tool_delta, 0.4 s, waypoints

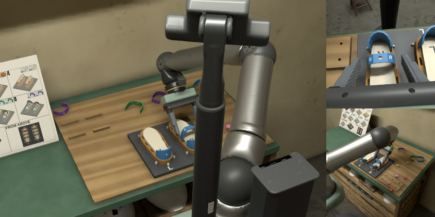R 76 1057 1289, 29 71 -64, -91 0 -42, 73. Base. Camera 1141, 0 61 80, 100 1 0

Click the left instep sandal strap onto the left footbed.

R479466455488480515500
